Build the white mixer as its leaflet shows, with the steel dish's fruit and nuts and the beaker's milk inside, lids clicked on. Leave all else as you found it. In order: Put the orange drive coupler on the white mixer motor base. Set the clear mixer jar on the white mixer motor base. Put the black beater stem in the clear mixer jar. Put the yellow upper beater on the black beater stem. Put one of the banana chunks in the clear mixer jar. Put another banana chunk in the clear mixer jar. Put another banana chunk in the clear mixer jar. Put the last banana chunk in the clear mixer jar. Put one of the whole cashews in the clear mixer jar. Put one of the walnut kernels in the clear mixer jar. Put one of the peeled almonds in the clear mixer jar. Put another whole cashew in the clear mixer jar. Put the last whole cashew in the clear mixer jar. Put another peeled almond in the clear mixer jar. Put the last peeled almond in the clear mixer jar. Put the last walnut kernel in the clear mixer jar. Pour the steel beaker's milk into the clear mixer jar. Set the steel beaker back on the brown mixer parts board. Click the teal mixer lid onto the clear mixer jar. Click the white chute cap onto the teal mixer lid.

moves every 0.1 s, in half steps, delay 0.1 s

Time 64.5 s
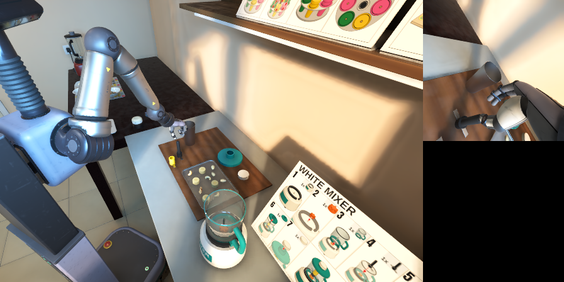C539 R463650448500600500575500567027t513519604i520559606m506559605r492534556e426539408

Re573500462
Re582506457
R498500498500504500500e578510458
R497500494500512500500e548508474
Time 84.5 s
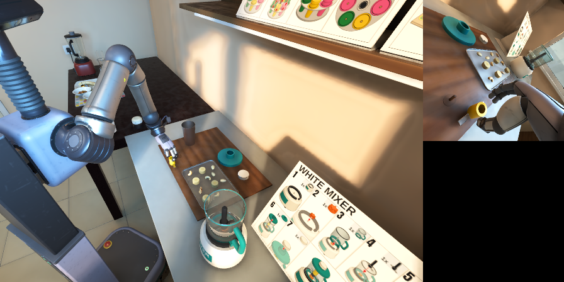C539 R454668432500600500566500425040t513513604i520565605m505566606r492534555e430555422

R500528502
R498522502
R498514500
hold
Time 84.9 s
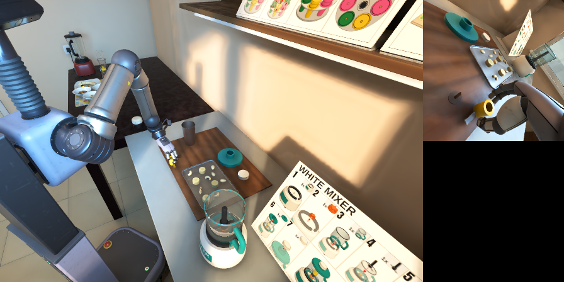C539 R454672432500600500566499425040t513513604i520565605m505566606r492534555e432558424

hold
hold
R498498500502498500500t500505500i500496500m500495500
Ri500495500
R498498500502496502500t500505500m500494500
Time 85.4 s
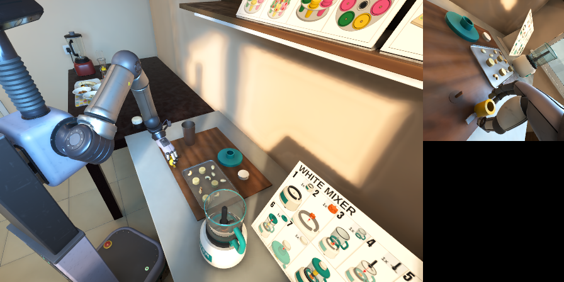C539 R454672432500600500567500426034t513516605i520562605m505562606r492534555e432559424

R500500500500496502500t500505500i500495500m500494500
R500500500500496500500t500504500i500496500m500494500
R500500500500496500500t500504500i500495500m500494500
R498498500t500505500i500495500m500494500
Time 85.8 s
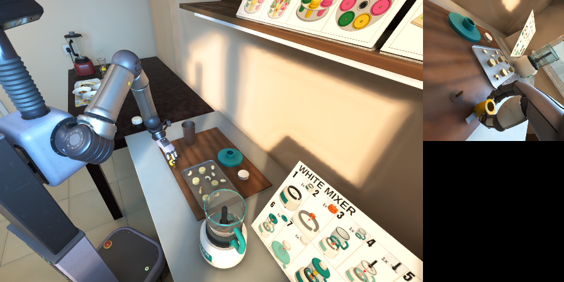C539 R454672432500600500569500427023t513520605i520557605m505555606r492534555e432559424

Rt499500500i500495500m500499500
Rt500504499i500499500m500498499
Rt501510498i499498499m500496498r500500499
Rt502516496i499496498m500493497r500500497
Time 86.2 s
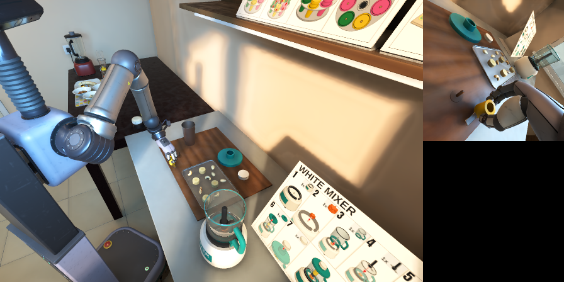C539 R454672432500600500569501428021t512521605i520556606m505554606r492534555e432559424

Ri499494498
R498492498t501515496i499492498m500491497
R500478498498500498500r500500498
R503462490498502498500r500500498
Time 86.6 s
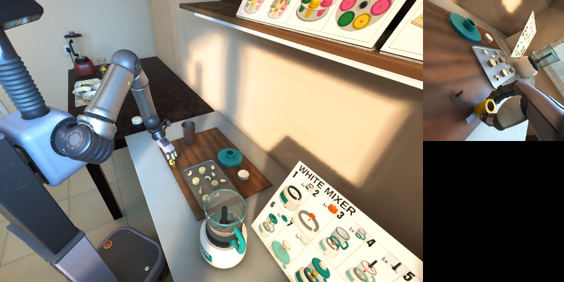C539 R454671432500600500569500428020t513522605i520555605m505553606r492534552e432558423

R510446481500506498500r500500498
R519430463500510500500
R528418446500516500500r500500498
R538410431500520500500e519426417
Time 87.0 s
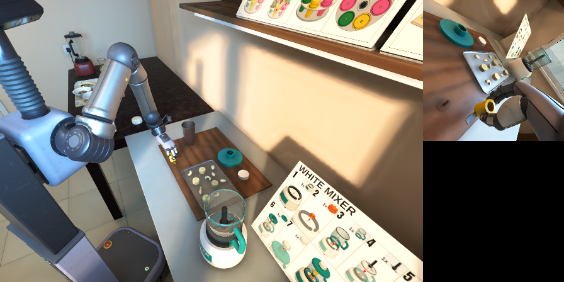C539 R457661427500600500566500424020t513522605i520555605m506553606r492534550e434549416

R545404419500524500500e516426405
R547402414500528500500i499493498r500501498
R550402410498532500500
R550404406498534500500
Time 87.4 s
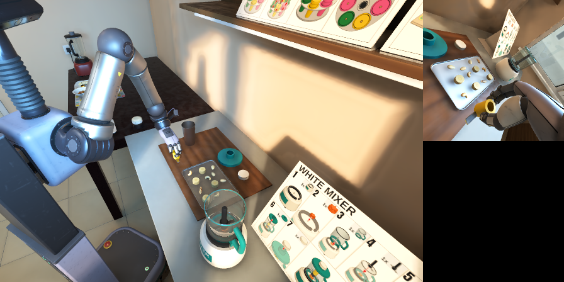C539 R465645414501600500553500415020t513522605i520555605m506553606r492535548e436537399

R550406404498534500500
R550408404500534500500r500501499e485462390
R550412402498536500500e438466443
R552414402498538500500e404476496
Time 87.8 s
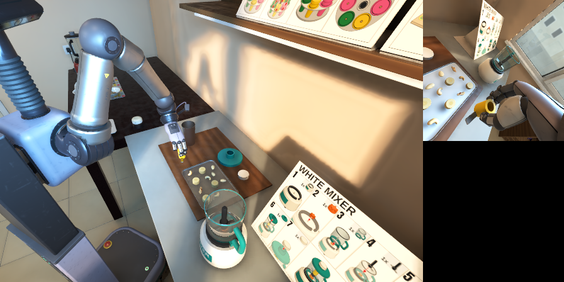C539 R474630397500600500536500407020t513522605i520555605m506553606r492536547e434529380

R554414402498538498500e404486524
R558414402500538498500e434494523
R560418399500538498500e471498510
R563424393500536498500e500498496
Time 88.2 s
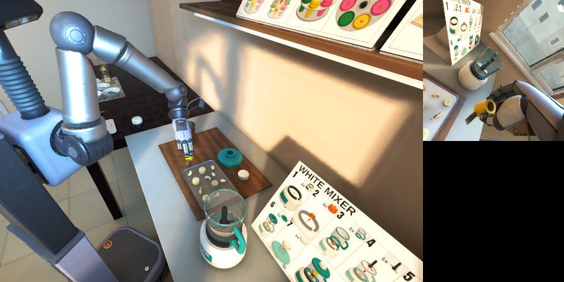C539 R483616381500600500514500401020t513522605i520555605m506553606r492536546e422527383

R563428391498536498500e519500484
R563432389498536498500e536502477
R563438389498534500500e547504470
R563446387498532500500e557506471
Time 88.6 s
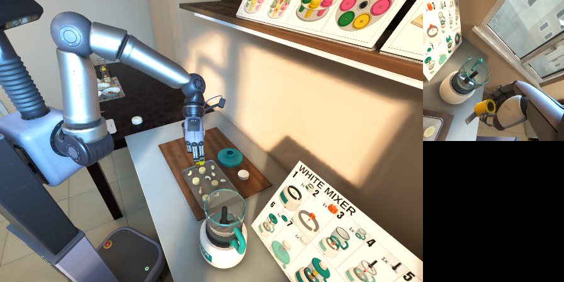C539 R492606364500600501496501400020t513522605i520555605m506553606r492536546e425527380

R563458387498530500500e563512485
R559476390498528498500e569518488
R554498402498524498500e572522482
R545524419498518498500e568524477
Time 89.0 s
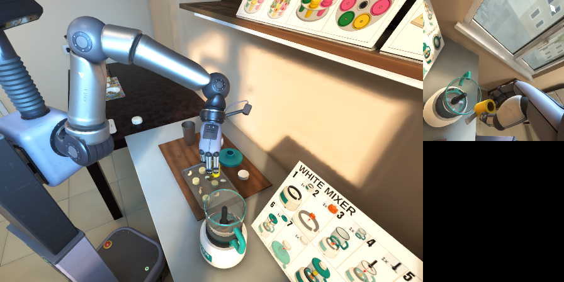C539 R503600346500600501478501402020t513522605i520555605m506553606r492536546e435529376

R533546440498514500500
R521558462498512500500
R510558481
R503550492
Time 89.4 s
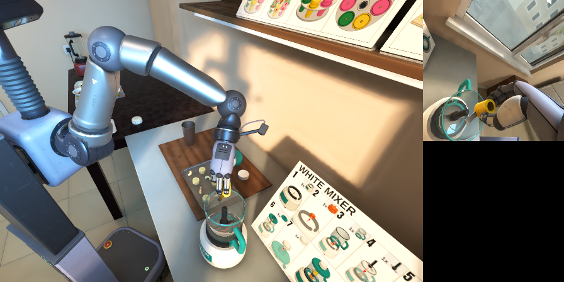C539 R509607336500600500470500405020t513522605i520555605m506553606r492536546e445533373

R498538498
R498526500
R498514502
R500506502
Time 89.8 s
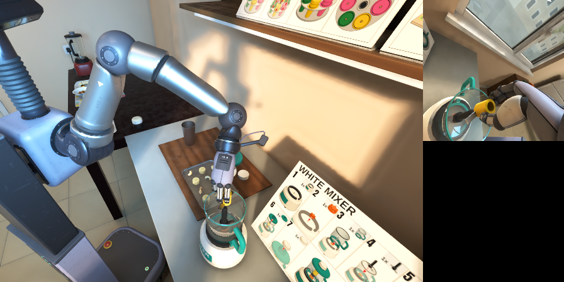C539 R509614335500600500469500405020t513522605i520555605m506553606r492536546e449535372

hold
R498500502
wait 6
R498498504
hold
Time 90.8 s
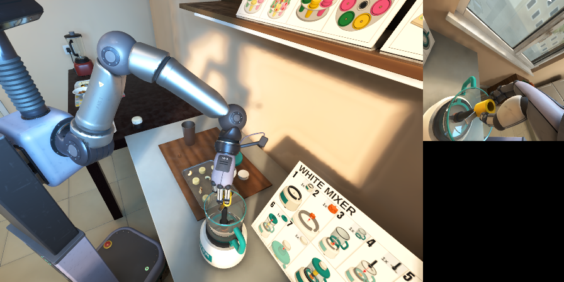C539 R509615335500600500469500405020t513522605i520555605m506553606r492536546e450535372

hold
Rt502515495
hold
R498498500
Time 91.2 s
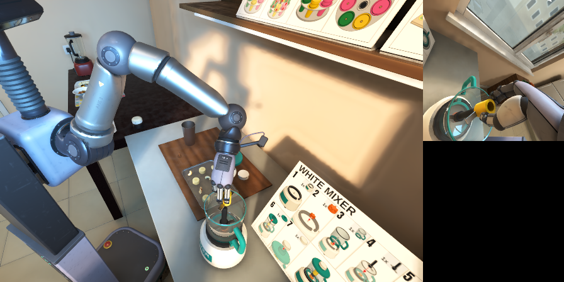C539 R509615335500600500469500405020t514522604i520555605m506553606r492536546e450535372

hold
R498502500
R498506502
R498510502
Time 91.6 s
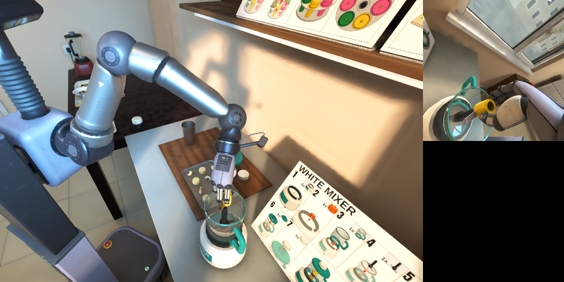C539 R509615335500600500469500405020t514522604i520555605m506553606r492536546e450535372

R498512502
R498514502
R496514502
R496512502
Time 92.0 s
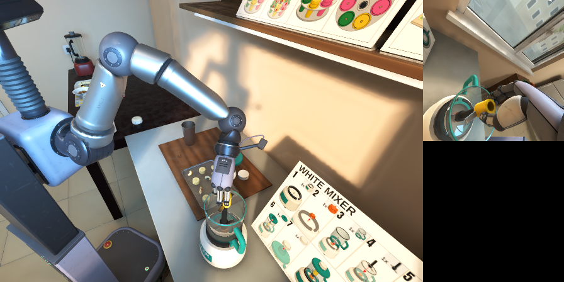C539 R509617335500600500469500405020t514522604i520555605m506553606r492536546e451536372

R496512502e507506507
R498512500e507506507
R498512500
R500512500
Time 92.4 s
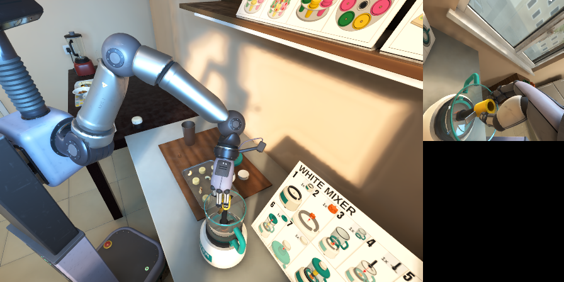C539 R509620335500600500469500405020t514522604i520555605m506553606r492536546e452537373

R498512502
R498512502
R498512502
Rt500515496m499492496
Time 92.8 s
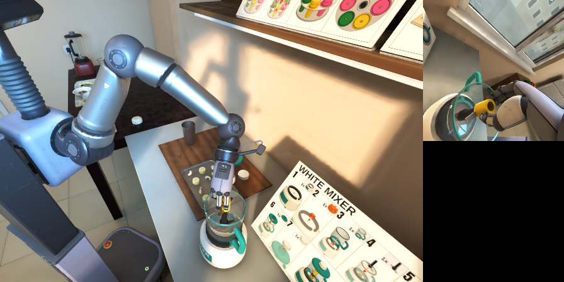C539 R509622335500600500469500405020t514522604i520555605m506553606r492536546e452537373

hold
hold
hold
R498516500
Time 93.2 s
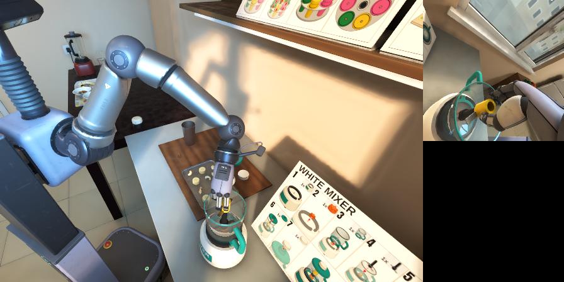C539 R509623335500600500469500405019t513522604i520555605m505553605r492536546e453537373

R498534502
R498552502
R498560502
R498558502e531526509
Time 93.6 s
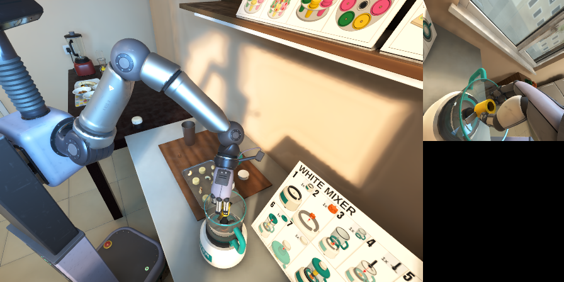C539 R509630335500600500469500405019t513522604i520555605m505553605r492536546e457540373

R498550502
R498538502
R498528502
R498516502
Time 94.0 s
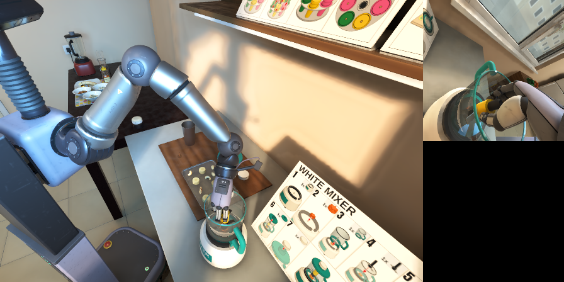C539 R509637335500600500469500405019t513522604i520555605m505553605r492536546e460543374

hold
hold
hold
Rt500511498i499495499m500494498
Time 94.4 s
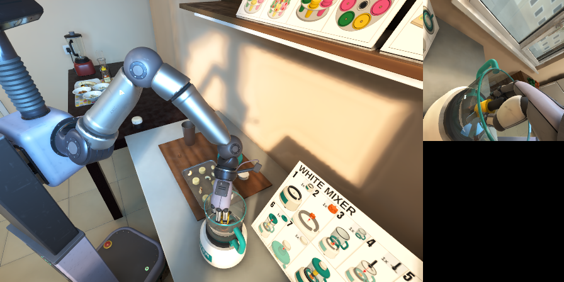C539 R508638335500600500469500405019t513522604i520555605m505553605r492536546e461544374

R498500502500498500500t500504499i500498499m500498499
R498500502500496500500t500499500i500501500m500501500
R498494502t500498500i500502500m500502500
R498474500t500497500i500503500m500503500
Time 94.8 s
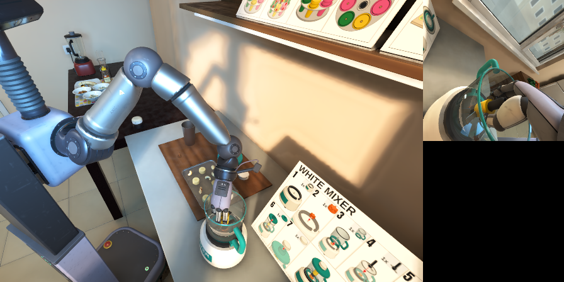C539 R508639336500600500471500404022t513521604i521556605m505554606r492536546e461544374

R498448500500498500500t500496500i500504500m500504500
R498416500t500494500i500507500m500509500r500499504
R498390502t500496500i500505500r500499505e446460496
R495380508500496500500r500500505e440458499
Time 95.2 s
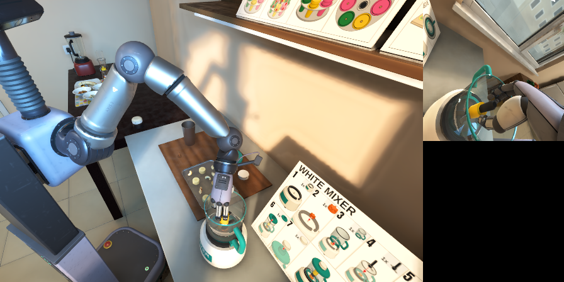C539 R509630336500600500472500404034t513516605i520562605m505561606r492535548e457541373

R490384519500494500500r500499505e438460503
R483408539500490500500m501500500e439466511
R473440560500488500500i499500500r500499503e444474522
R463480583500484500500e449482536
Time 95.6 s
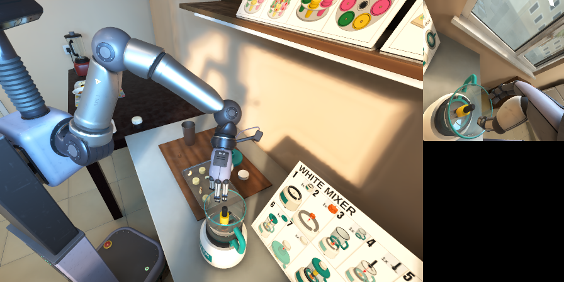C539 R506611341500600500476500403037t513514604i520564605m505564606r492534555e444533375

R457512603500482500500e454488544
R455540613500478500500e464496551
R455560613500476500500e474502554
R455580605500474500500e487510555
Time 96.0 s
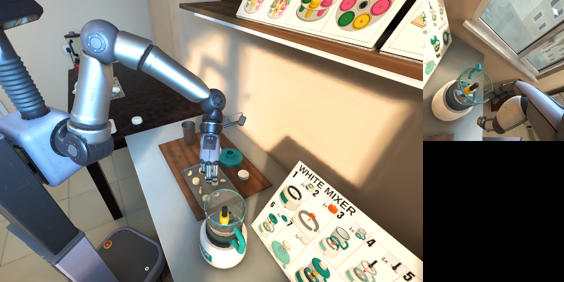C539 R501614356501600500486500401037t513514604i520564605m506564606r492534555e438531381

R460594595500472500500e501518558
R465608581502472500500
R471618566502474502500e538534545
R478626550502476502500e557544537
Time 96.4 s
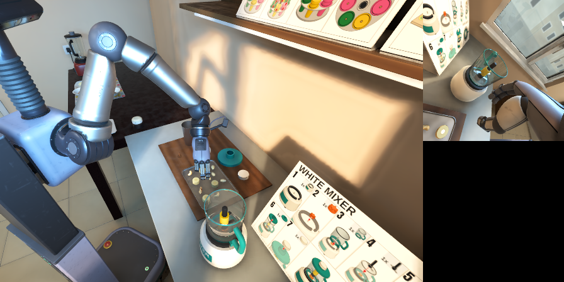C539 R494633372501600500504499400037t513514604i520564605m506564606r492534555e439535393

R483630537502476500500e567554538
R488624525502480500500e565560539
R491612515502482500500e561564537
R493596507e551562534
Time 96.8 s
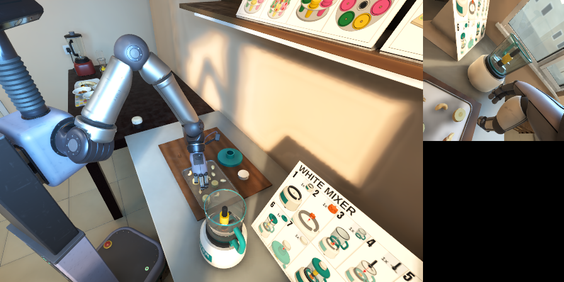C539 R492651377500600500515500401037t513514604i520564605m506564606r492534555e448542398

R496580504500492500500e539558533
R498560500500496498500
R498544500
R498526500
